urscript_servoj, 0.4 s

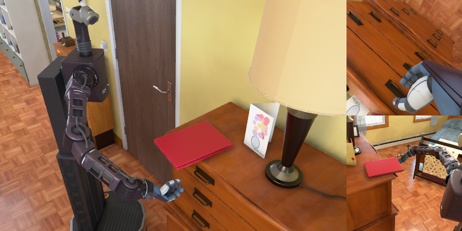R joints 55 75 -74 51 -16 53 -103, 536 -499 1185, 79 60 15, 20 -3 -98, 28, tips 12 19 104, 17 59 105, 3 60 105, -10 60 102, -23 62 92. Torso joints 884. Camera 594 -1233 1998, -9 82 -56, 99 11 0
servoj([0.9548, 1.3151, -1.2890, 0.8986, -0.2872, 0.9189, -1.8001])
rq_move(166)
set_thumb([0.012, 0.019, 0.104])
set_index([0.017, 0.059, 0.105])
set_middle([0.003, 0.060, 0.105])
set_ring([-0.010, 0.060, 0.102])
set_little([-0.023, 0.062, 0.092])
set_torso([0.884])

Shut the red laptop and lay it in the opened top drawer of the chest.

servoj([0.8513, 1.1963, -1.2711, 0.9568, -0.1849, 0.7501, -1.7607])
rq_move(167)
set_index([0.017, 0.060, 0.105])
set_middle([0.003, 0.059, 0.105])
